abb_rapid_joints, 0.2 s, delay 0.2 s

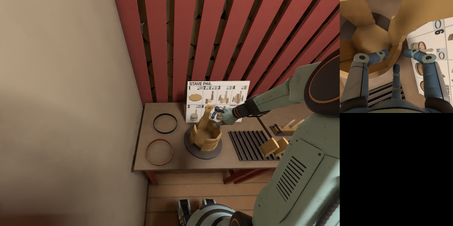R joints 23 19 116 52 40 -21, 459 -72 142, 31 37 -88, 74 -68 -3, 38, tips 0 -27 146, 23 14 146, -23 14 147. Torso joints 273. Base. Camera 51 209 700, 65 -1 -76, -2 -100 0
MoveAbsJ [22.5,19.1,116.4,51.6,39.9,-20.5], vmax, fine, tool0;
g_MoveTo 37.6;
Set_thumb [0.0,-27.0,146.3];
Set_index [22.8,13.6,146.2];
Set_middle [-23.2,13.7,146.5];
Set_torso [273.3];
Set_base [0.0,0.0,0.0];

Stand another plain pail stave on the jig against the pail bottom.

MoveAbsJ [27.6,11.1,114.9,42.5,47.5,-9.1], vmax, fine, tool0;
g_MoveTo 41.8;
Set_thumb [0.0,-29.0,146.3];
Set_index [24.7,14.6,146.2];
Set_middle [-25.2,14.7,146.5];
Set_base [0.1,0.0,0.0];
